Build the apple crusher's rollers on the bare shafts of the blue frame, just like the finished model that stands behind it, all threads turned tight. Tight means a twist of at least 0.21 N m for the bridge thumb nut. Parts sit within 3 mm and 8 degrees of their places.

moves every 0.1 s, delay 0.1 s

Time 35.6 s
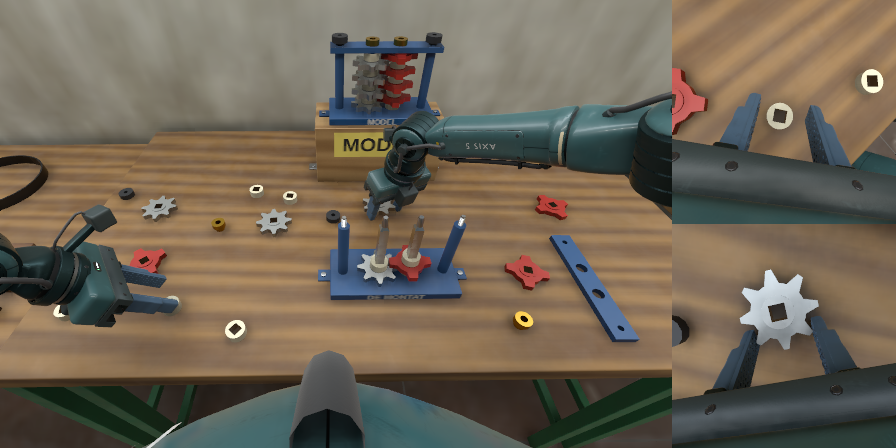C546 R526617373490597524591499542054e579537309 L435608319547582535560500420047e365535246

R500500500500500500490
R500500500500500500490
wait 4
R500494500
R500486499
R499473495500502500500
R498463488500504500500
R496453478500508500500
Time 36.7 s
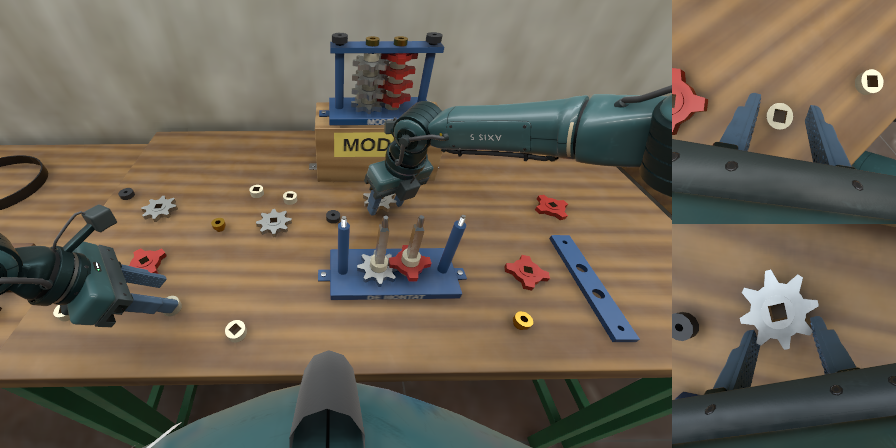C546 R526611372490597524591499541053e581534309 L435608319547582534560500420047e365535246

R495449467499512500500
R494450458499514500500e514460486
R493454451500516500500
R492461446500516500500
R492469445499514500500
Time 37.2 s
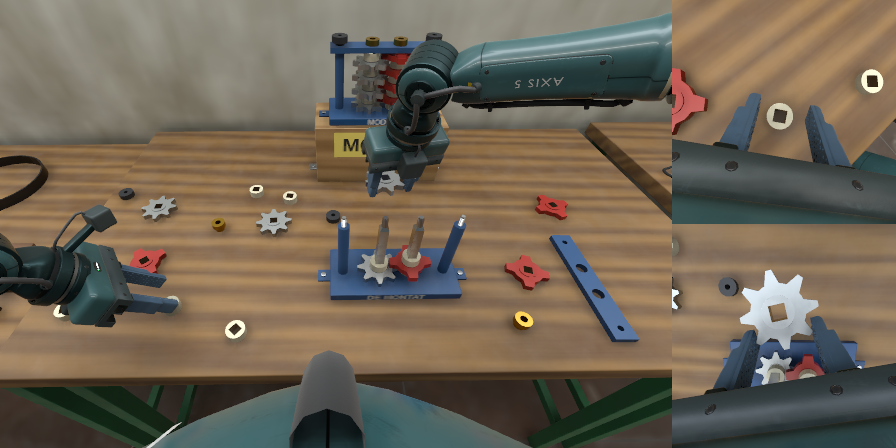C546 R523586354495596526598500519053e588514302 L435608319547581535560500420047e365535246

R492481449499511500500
R494492456499508500500
R496500470
R497505483
R498504493
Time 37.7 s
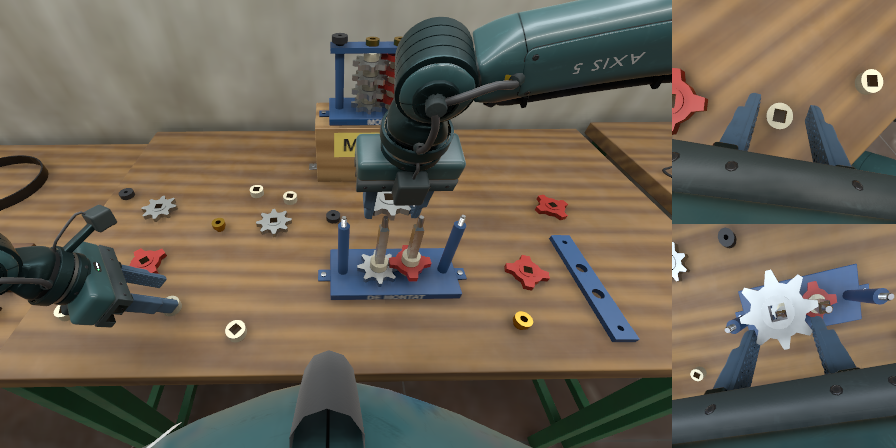C546 R520577329500596527600500502053e590505298 L435608319547582535560500420047e365535246

hold
hold
R500506500500501500500 L500502500
R499512499 L500505500
R499515499e495504504 L500509500
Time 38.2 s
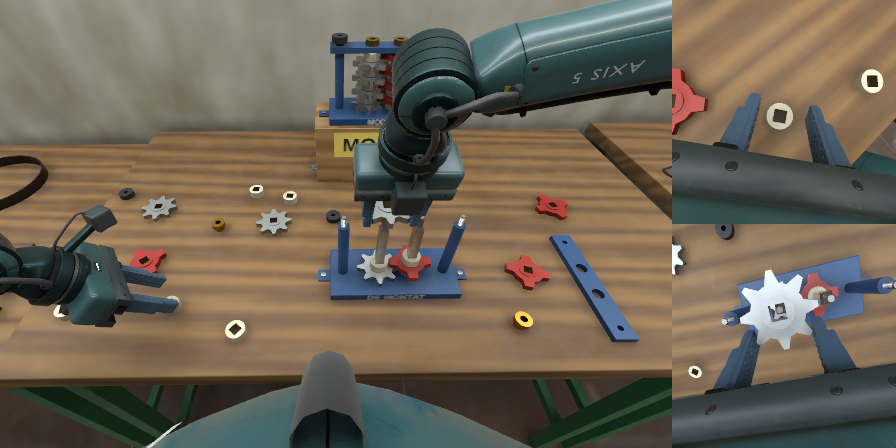C546 R519579328500596526600500501053e590506298 L435608319547581535560500420047e365535246

R500515500e495502503 L500511500
R500515500e496505504 L500512500e501504504
R500516500 L500512500
R500524500 L499510500
R500533500 L500505501
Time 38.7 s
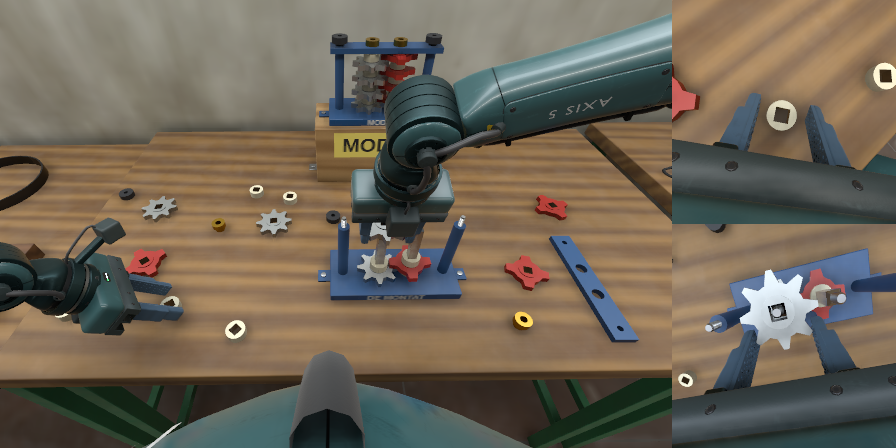C546 R519589327500597526600500501053e588510301 L435615319547582534560500420047e366536249

R500537500 L500503500
R500535500 L500501499500500500460
R500527500 L500500499500500500460
R500517500e493508504 L500500500500500500460
R500508500 L500500500500500500462
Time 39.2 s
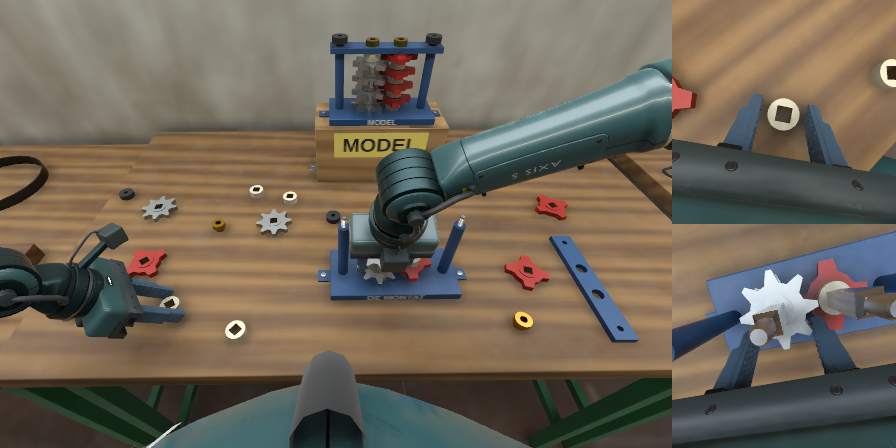C546 R519605327500597526600500501053e586519305 L435616319547581535560500420038e366536250

R500502500
hold
hold
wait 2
R500501500499500499510
R500501500499500499508
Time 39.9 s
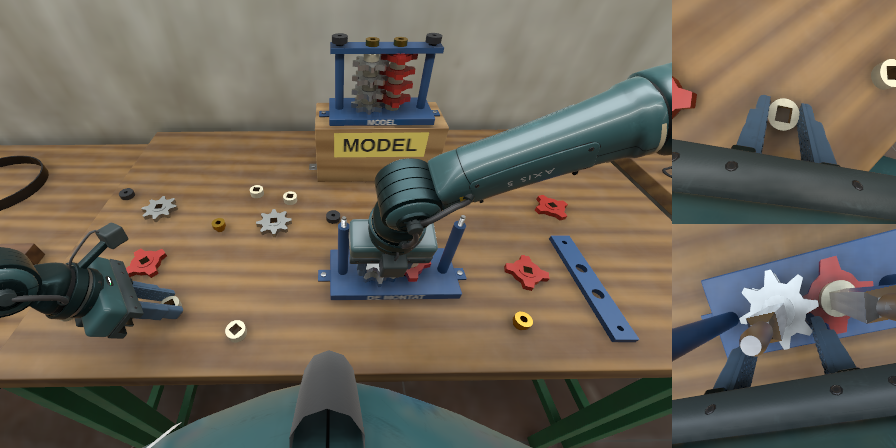C546 R519607328500596526600500501053e585519305 L435616319547581535560500420029e366536250

R500501500500500500500
hold
R501497500 L501497500
R501491500 L502492500
R505486497 L509486501500499500500e499502499
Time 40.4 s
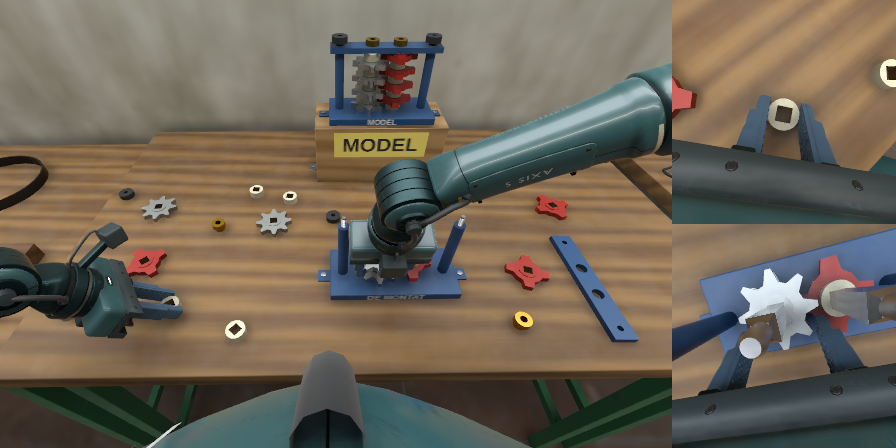C546 R519607327500597526600500501061e585519305 L435615319547581535560500420029e366536249

R512484493499501500500e507496494 L520481501500497500500e501503504
R525486489498503500473e526489485 L532477502500494501500
R540492486497505500500e538491477 L543474503500490500500e508494531
R552499485495506500500e546500470 L551472505501487500500e513494545
R559503487494508500500e551506464 L554472505500483500500e522496557
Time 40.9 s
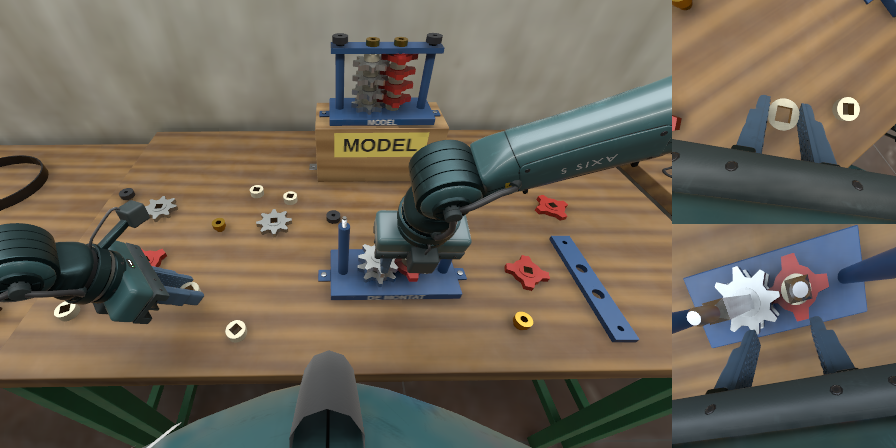C546 R530600323501597523600500497047e596515298 L448605320543582538567500425029e367536256

R562507490493510501500e551518459 L555473505500480499500
R563510495492511501500e548527456 L555473506500478499500
R562512501492511501500e540529457 L556474506500477500500
R560513507493510501500 L556475507500477500500
R553513510495507500500 L556476507500477499500
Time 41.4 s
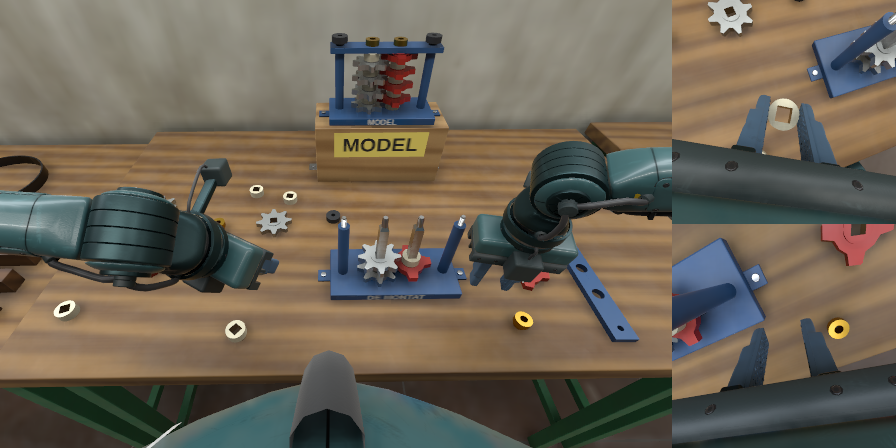C546 R562604319502599511598501479034e621525276 L477590322527582551589500454029e389532291

R542513512496505500500 L556478507500478499500
R529511511498503500500 L555479509500481500500e578484528
R518508508 L554481512500484500500e573481516
R509505504 L548485514501487500500e562485507
R503503502 L538491517501491500500
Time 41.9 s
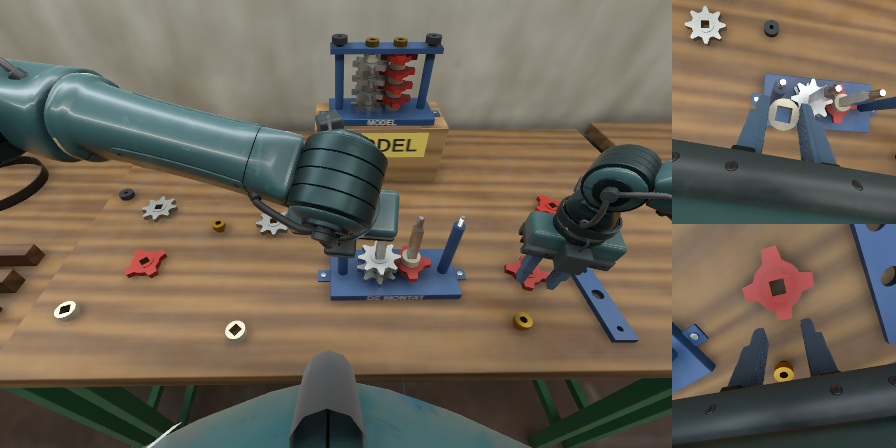C546 R582610324501600504596500471034e626530267 L507579327506582557600500490029e430525310

L525497517500496499500
L512502514500499499500
L503503510
hold
hold
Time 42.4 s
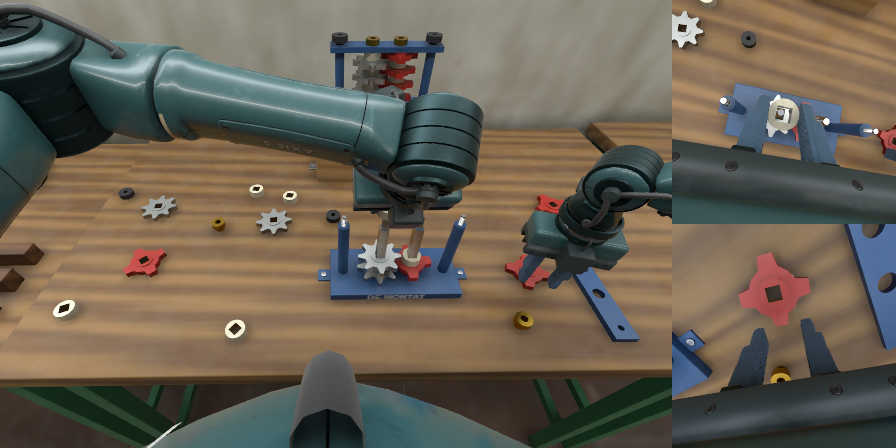C546 R583610324501600504596500471034e627530267 L520577334501582557600499499029e444523311

hold
R499501500 L500505500500499500500
R498504500 L500511500
R499508500 L500514501
R499511501 L500515500
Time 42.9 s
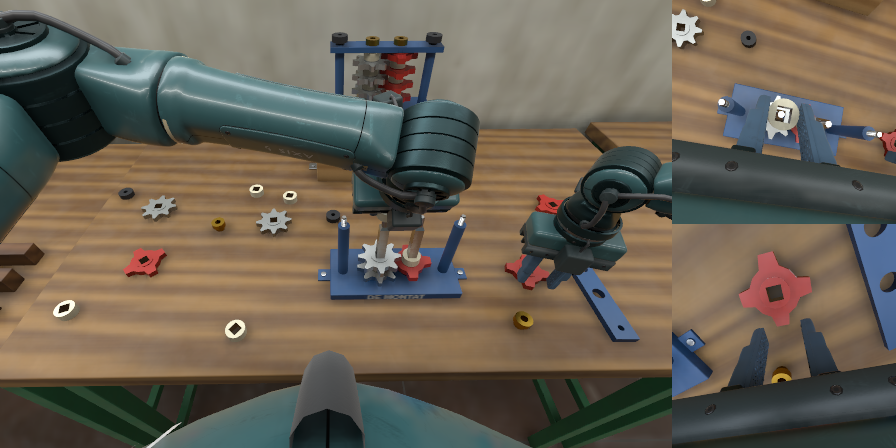C546 R582611324501600504596500471034e626530268 L519579334501582558600499500029e445525311

R500513500 L500515500
R500513499e499507503 L500516500
R500509500e500507501 L500521500
R500506500 L500527500
L500531500
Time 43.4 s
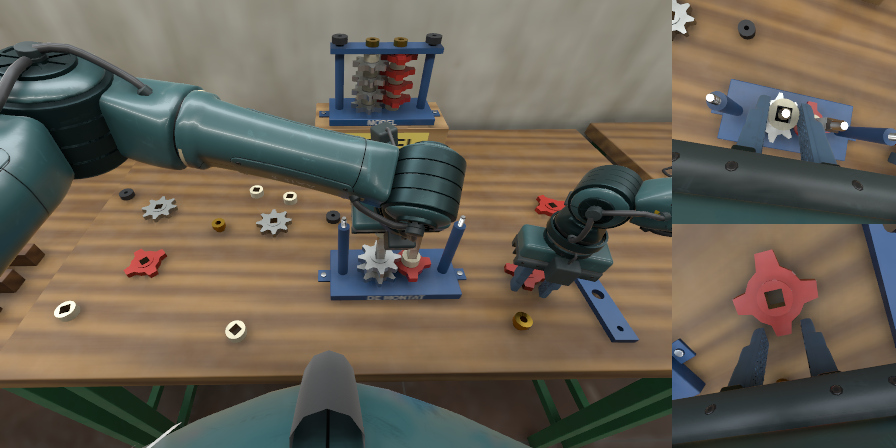C546 R582617324502600504596500471034e626533269 L519588335501582557600499500029e445530312

R500500500499501500466 L500529500
L500522499
R500500500500500500500 L500514499
L500507500
hold
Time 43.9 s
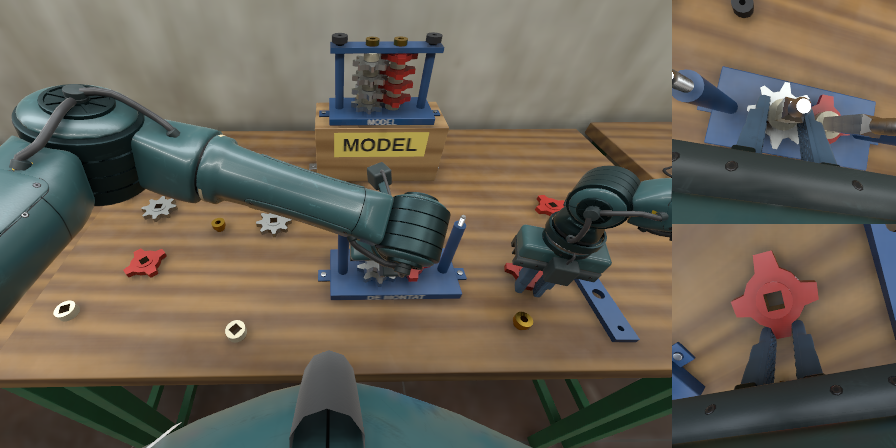C546 R582618324501600504596500470017e626533270 L519602334501582558600499500029e447537312

hold
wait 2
L500501500499500500510
L500501500499500500509
L500501500500500500500
L500500500
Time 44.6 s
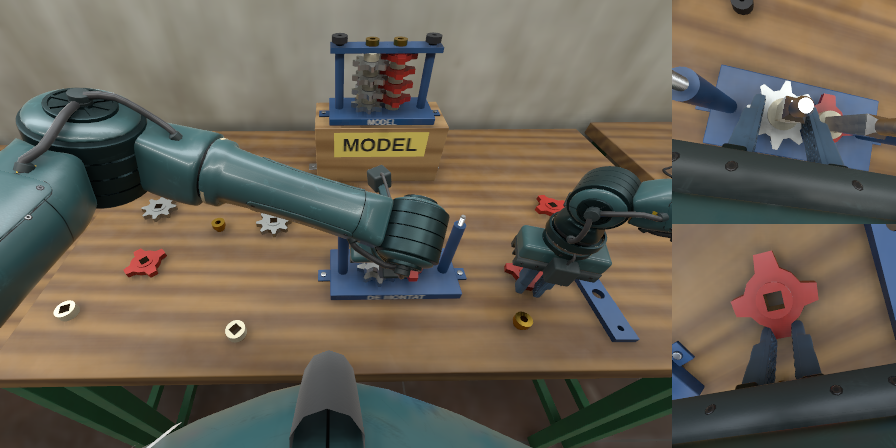C546 R582618324501600504596500471017e626533270 L520602334501582557600499500038e447538312

R500498500 L500499497
R500493499 L500497492
R497485496 L499494483500499500500
R493477492500499500500 L496490472499496500500
R487468487500497500500 L487490465498492500509
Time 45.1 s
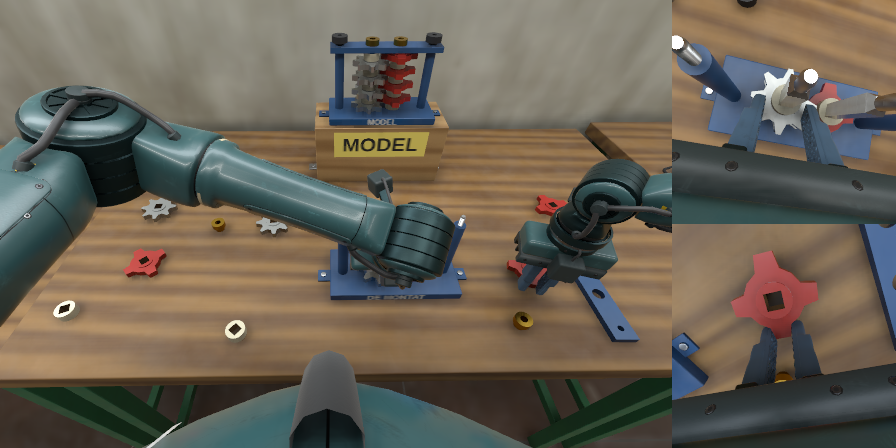C546 R581613323501600504596500471017e626533268 L519600329500582557600499501038e447537312

R480460483500496500500 L475491463497487500500e495497501
R473456481500494500500 L460494465495481499500e484500501
R468454482500492500500e499494502 L446498469493475498500e473492500
R464455484499492500500e492482512 L437503476492471498500e463493499
R459457487499491500500e485471521 L434506482492469497500e451501495
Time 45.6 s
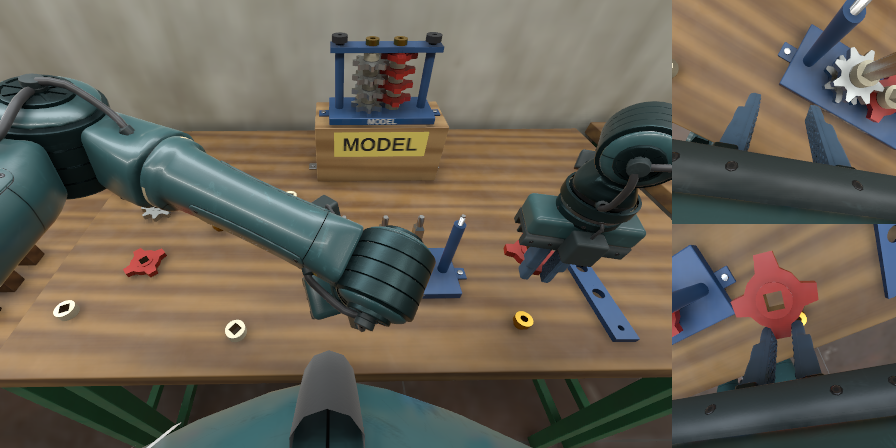C546 R568591314501600505598500481017e627528266 L499597311485587547594498534047e440535312

R455462494499491500500e478470529 L434510487493470496500
R452469501499491500500 L436513492494473497500
R453478510500492500500 L445516496495479498500
R455489517500493501500 L457518499497486498500
R461499521500495501500 L472517501498492499500
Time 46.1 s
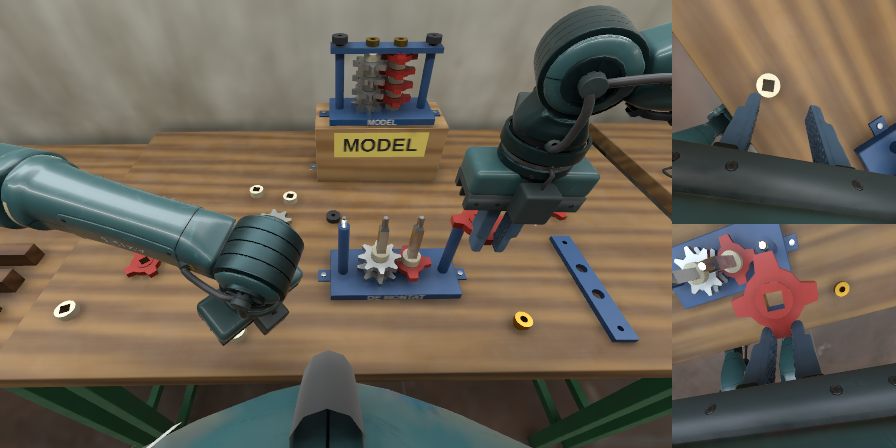C546 R544575315501600504600499497017e615515282 L467604307473592527569499573047e411538306

R470506522500497501500 L486515502499496500500
R480510519501498501500 L496510502
R489509512 L500504501
R496506506 L500501499
hold
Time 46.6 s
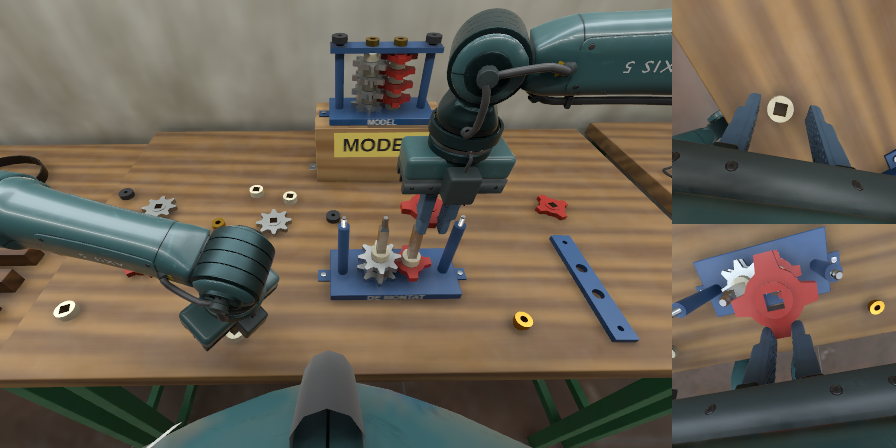C546 R532578324500600504600500501017e601514294 L461609308472593524565499576047e403542302

R500501500
hold
R500500500
R500503500 L500501500
R500508500500499500500e498500501 L500503500
R500513500 L500506500
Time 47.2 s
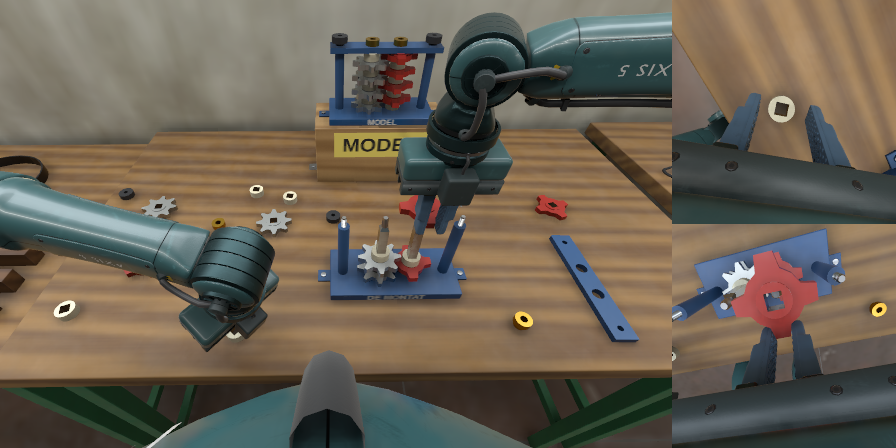C546 R532579324500600505600500501017e601515295 L461609307472593524565499576047e403542302

R500514501 L500510500
R500515500 L500512500
R500514500 L500513500
R500518500 L500511500
R500525500 L500507500
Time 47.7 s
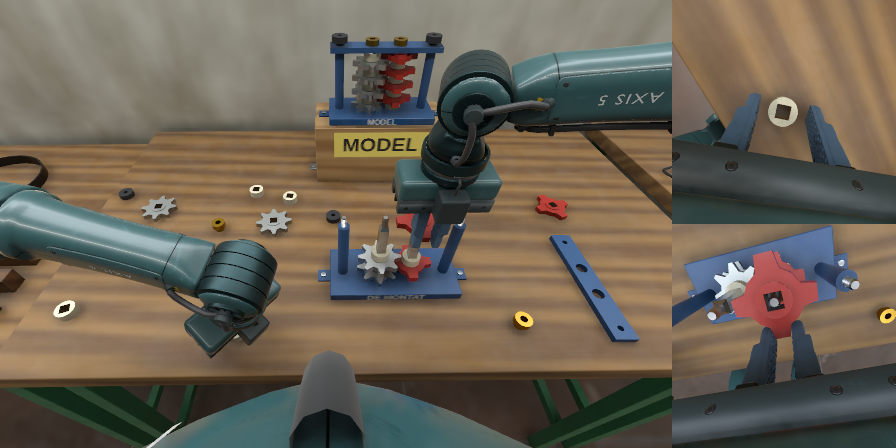C546 R532586324500600505600500502017e601517296 L461614307472593524565500576047e404545302

R500529500 L500503501
R500530500
R500526500 L500501500500500500460
R500518500 L500500500500500500460
R500510500 L500500500500500500460
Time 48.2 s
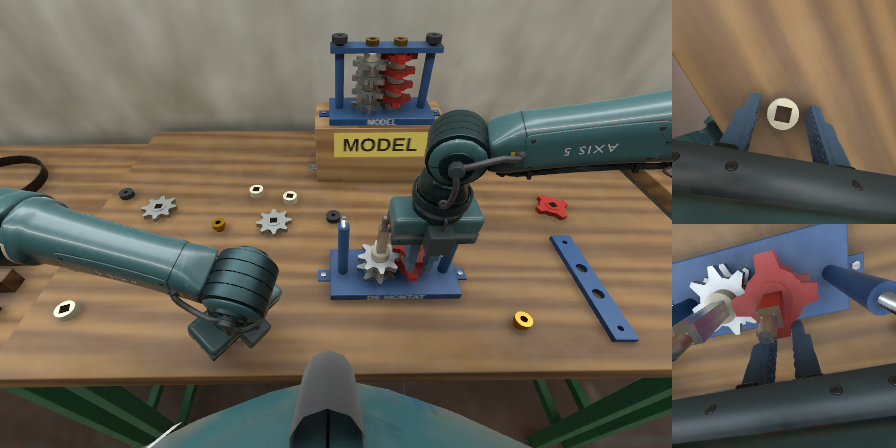C546 R532601324500600504600500502017e600524298 L461616308472593524565499576046e404546302

L500500500500500500464
hold
hold
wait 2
R500501500500500500511
hold
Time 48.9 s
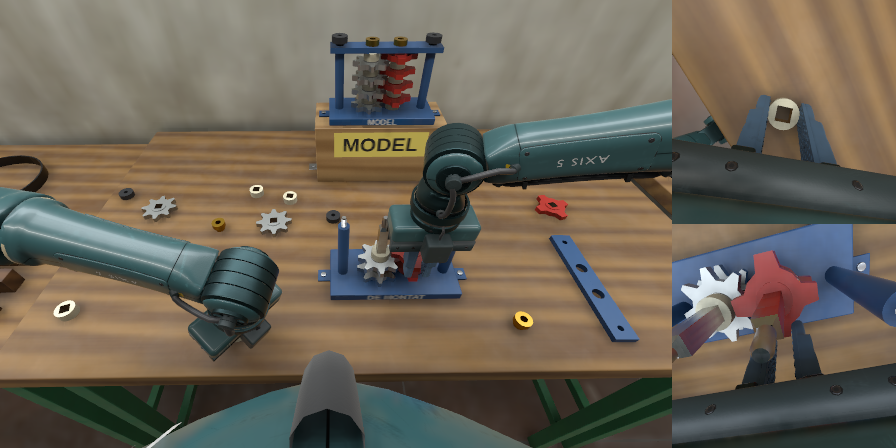C546 R532603324500600505600500502017e599525299 L461616308472593524565499576029e404546302

hold
hold
R500498498 L501497499
R500496494 L502493499
R503493488e505492495 L508486500500501500500
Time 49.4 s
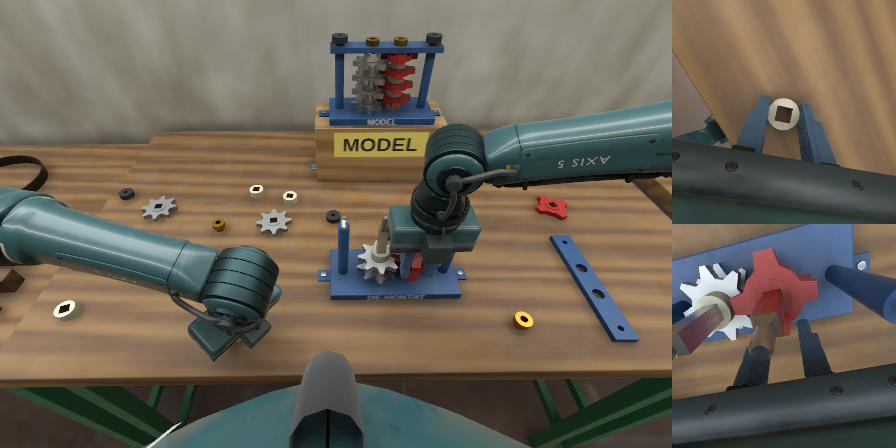C546 R532603323500600505600500502028e600525299 L462616307472593524565500576029e404546302

R509490483501500500500 L518479500500503500500e514489509
R520488483503500500500 L530474501500507500500e526486514
R533489489506500500500 L542471504500511500500e536483517
R545490498510500500500 L550470508500516500500
R554490506514500500500 L554469511500519500500
